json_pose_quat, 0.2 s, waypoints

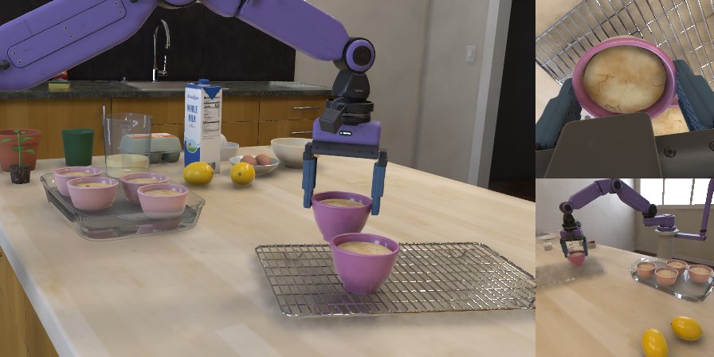R 616 -178 959, 0 0 -100, 72 -70 -1, 90. Camera 50 -868 1192, 52 83 -22, 85 -52 4
{"arm": {"position": [0.616, -0.178, 0.959], "rotation": [0.002, -0.921, -0.390, 0.001], "gripper": 0.090}}

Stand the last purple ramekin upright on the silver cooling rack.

{"arm": {"position": [0.618, -0.180, 0.935], "rotation": [-0.002, -0.921, -0.389, 0.001], "gripper": 0.079}}
